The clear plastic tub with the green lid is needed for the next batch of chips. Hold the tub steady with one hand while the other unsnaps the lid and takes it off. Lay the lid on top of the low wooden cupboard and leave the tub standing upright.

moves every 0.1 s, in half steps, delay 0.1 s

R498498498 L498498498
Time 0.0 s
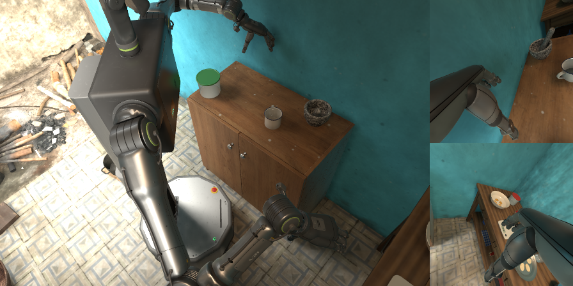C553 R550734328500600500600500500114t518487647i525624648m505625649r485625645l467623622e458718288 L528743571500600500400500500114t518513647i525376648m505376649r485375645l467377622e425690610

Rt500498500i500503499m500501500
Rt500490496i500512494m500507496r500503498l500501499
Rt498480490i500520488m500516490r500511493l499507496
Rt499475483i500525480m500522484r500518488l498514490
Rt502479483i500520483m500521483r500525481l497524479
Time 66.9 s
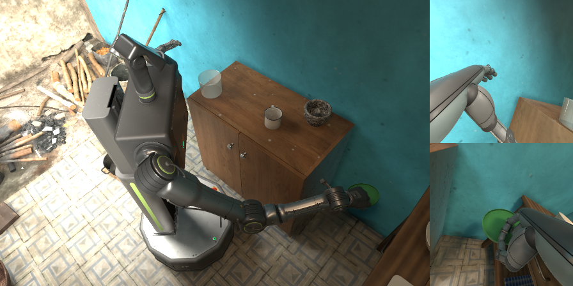C553 R616823394511599505592488537000t521546628i525561630m508554575r488552566l474550560e505784366 L406795636587532463451552429114t518537633i525354633m505354633r485352630l465357606e352734584

R489432506503490505500
R486416509506488507500
R484404512506484509500
R483400514506484509500
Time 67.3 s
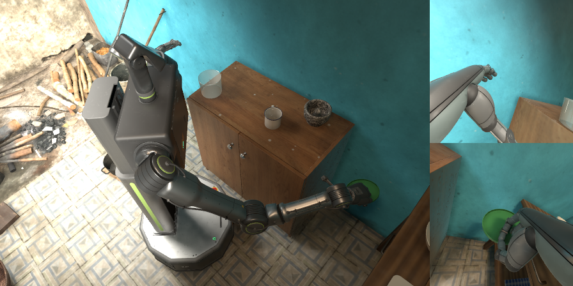C553 R615814395508599507591490541000t521546628i525561630m508554575r488552566l474550560e507782364 L406795636587532463451552429114t518537633i525354633m505354633r485352630l465357606e352734584

R478402519506482509500
R470406523506482511500
R460416533509480512500
R450430544509480512500
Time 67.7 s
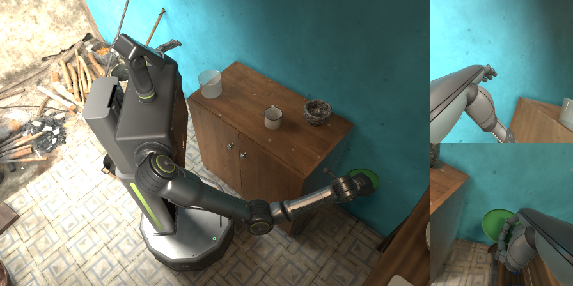C553 R610796399502599511586493551000t521546628i525561630m508554575r488552566l474550560e513775362 L406795636587532463451552429114t518537633i525354633m505354633r485352630l465357606e352734584

R440450554509478512500
R433468560509480512500
R428488563507480513500
R426502565507482513500
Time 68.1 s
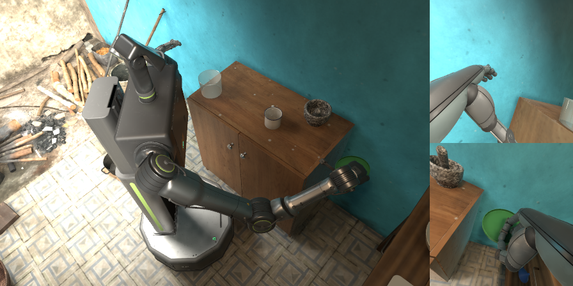C553 R602788407495599515580495559000t521546628i525561630m508554575r488552566l474550560e513775364 L406795636587532463451552429114t518537633i525354633m505354633r485352630l465357606e352734584

R426510565506482511500
R426512565506482511500
R426514565506482511500
R426514565506484511500
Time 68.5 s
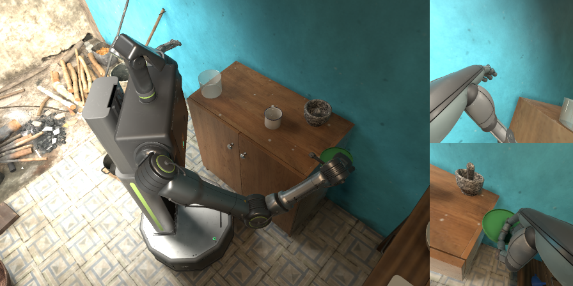C553 R588790420486597517573498568000t521546628i525561630m508554575r488552566l474550560e508781372 L406795636587532463451552429114t518537633i525354633m505354633r485352630l465357606e352734584

R428514565508484510500
R428514563508484510500
R428514563506484509500
R428514565506484509500
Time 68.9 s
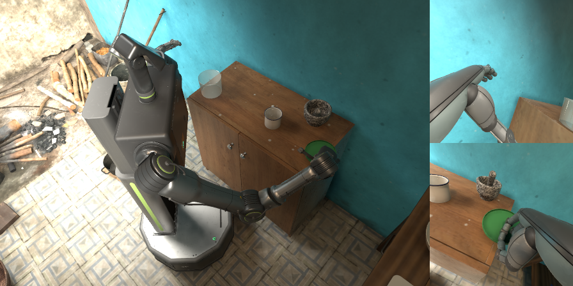C553 R577792430480596520567499574000t521546628i525561630m508554575r488552566l474550560e504785378 L406795636587532463451552429114t518537633i525354633m505354633r485352630l465357606e351734584

R433520560506484509500
R442524552506486509500
R458534534504488507500
R474540520503492505500
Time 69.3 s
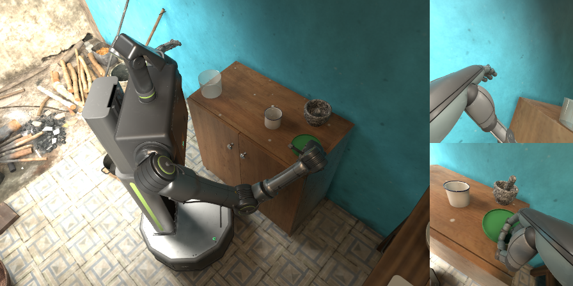C553 R565795440473594520561500580000t521546628i525561630m508554575r488552566l474550560e498790387 L406795636587532463451552429114t518537633i525354633m505354633r485352630l465357606e351734584

R488544509
R495544503502498502500
R498536500
R498530498
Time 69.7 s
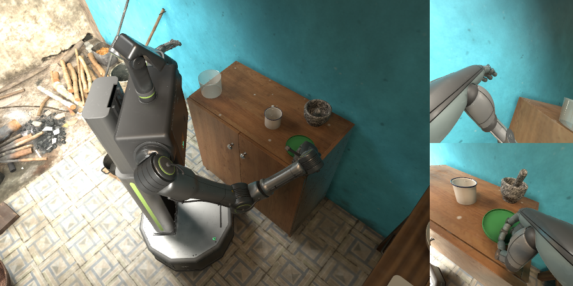C553 R562803443470593521558500582000t521546628i525561630m508554575r488552566l474550560e494792390 L406794636587532463451552429114t518537633i525354633m505354633r485352630l465357606e351734584

R498520498
R500512498500500500500
R499506496
hold
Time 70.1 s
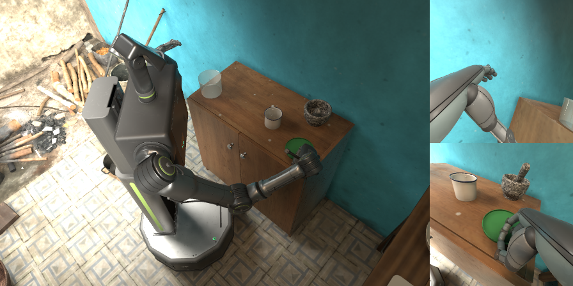C553 R562807443470593521557500582000t522546628i525561629m508554575r488552566l474550560e493793390 L406794636587532463451552429114t518537633i525354633m505354633r485352630l465357606e351734584

hold
R499502496
R499498496t502507498i500492494
R500496498t501502499i500497498
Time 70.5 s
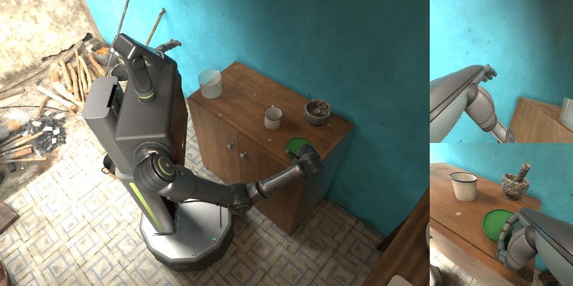C553 R562807443470593521557500582000t522546628i525561629m508554575r488552566l474550560e493793390 L406795636587532463452552429114t518537633i525354633m505354633r485352630l465357606e351734584

R498496498t500499500i499500500
Ri498501500
Rt500498500i500502500
Rt499497500i499506500m500499504r500498503l501498502
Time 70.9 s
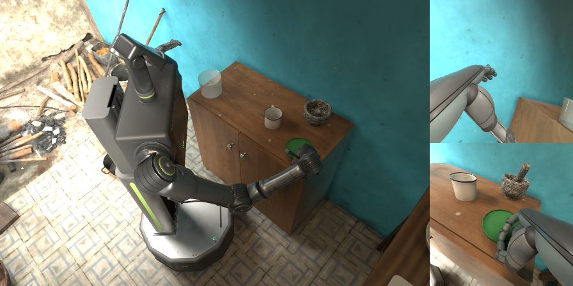C553 R562806443470593521557500582000t522545628i525561629m508554575r488552566l474550560e493793390 L406794636587532463451552429114t518537633i525354633m505354633r485352630l465357606e351734584

Rt499494500i498509500m500498508r500497504l500499504
Rt499492500i498511501m500498509r500497508l501497505
Rt499494500i497507501m499499508r500500505l501499506
Rt499498500i498504500m499500506r500499504l500500504
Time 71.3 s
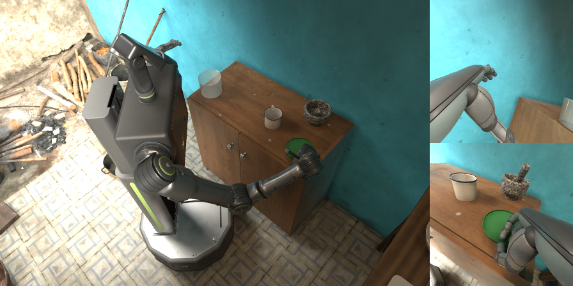C553 R562806443470593521557500582006t521538628i523572630m508552583r488548573l474547565e493793390 L406794636587532463451552429114t518537633i525354633m505354633r485352630l465357606e351734584

R500496498r500500502l500500504
R500484498i500501500r500500502
R499466496t500499500i499501500r500500502
R496442493t500497500i499503500m500500501r500500502l501500502
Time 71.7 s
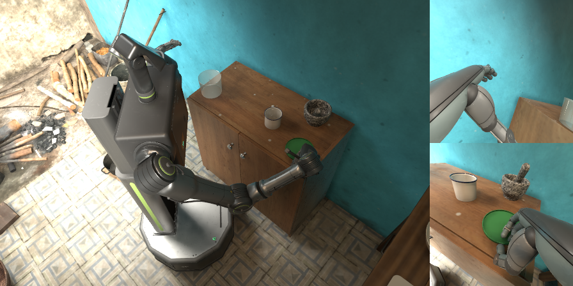C553 R562806443470593521557500582008t520537628i521574630m507552588r488548575l474547569e493793390 L406794636587532463451552429114t518537633i525354633m505354633r485352630l465357606e351734584

R494424483500500498500t501499500i500501500r500500502
R490412463497502495500t500496500i499504500r500500502
R487408439492504492500t500499500i500501500
R483408422489506488500t499495500i499505500
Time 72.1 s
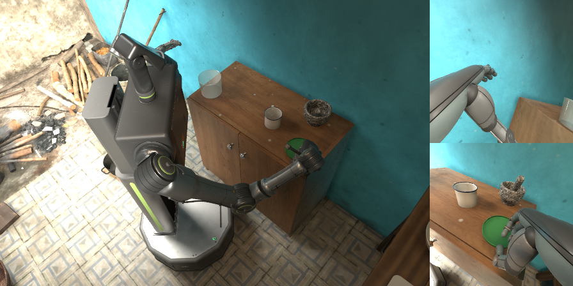C553 R561795441471594520558500582011t521535628i521577630m507552588r488548578l475547571e497790388 L406795636587532463451552429114t518537633i525354633m505354633r485352630l465357606e351734584

R481412414489508488500t500499500i500501500
R484426426492506490500t500496500i500504500
R485444442492504493500t499494500i499506499
R490468465t499490502i499509501
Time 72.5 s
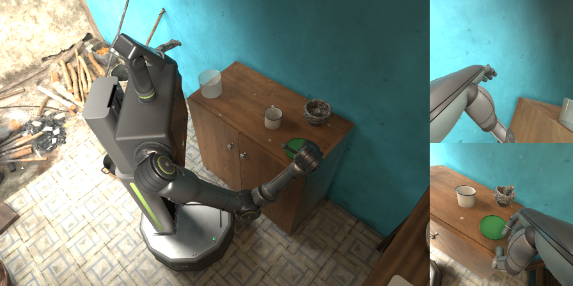C553 R559780428479596516561500579016t520532628i520580630m507552588r488548579l475547571e501788378 L406794636587532463451552429114t518537633i525354633m505354633r485352630l465357606e351734584

R494484483
R499494494500500500500i499504501
hold
hold
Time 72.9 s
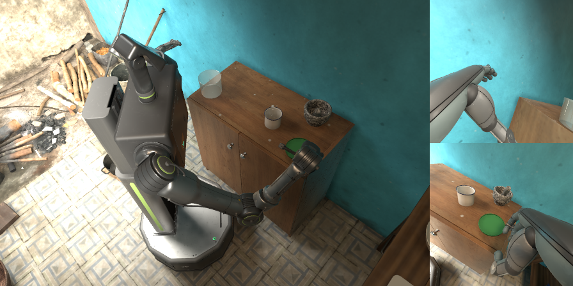C553 R558776424480597514562501579030t519522630i519589631m507552588r488548579l475547571e503786374 L406794636587532463451552429114t518537633i525354633m505354633r485352630l465357606e351734584

hold
hold
hold
R497498497
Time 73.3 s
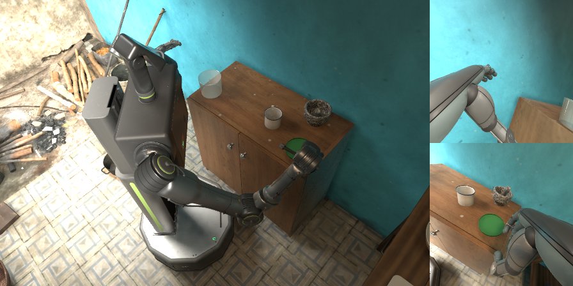C553 R558776423480597514562501579031t519522630i519590631m507552588r488548579l475547571e503786374 L406794636587532463451552429114t518537633i525354633m505354633r485352630l465357606e351734584

hold
hold
hold
hold
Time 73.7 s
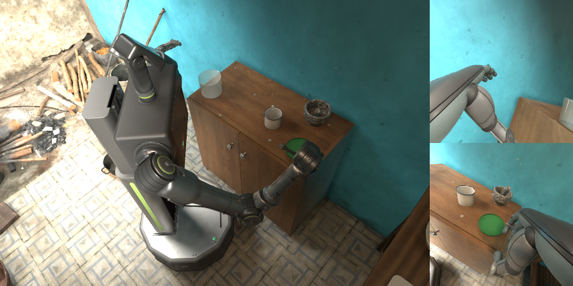C553 R558776423480597514562501579031t519522630i519590631m507552588r488548579l475547571e503786374 L406794636587532463451552429114t518537633i525354633m505354633r485352630l465357606e351734584

hold
hold
hold
hold
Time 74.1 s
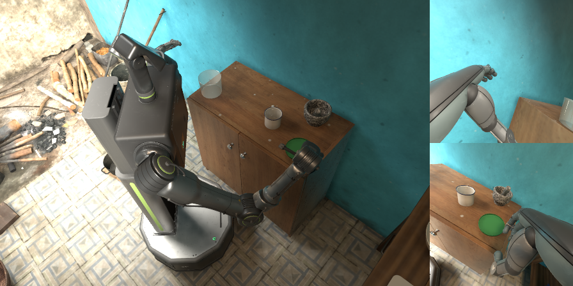C553 R558776423480597514562501579031t519522630i519590631m507552588r488548579l475547571e503786374 L406794636587532463451552429114t518537633i525354633m505354633r485352630l465357606e351734584

hold
hold
hold
hold
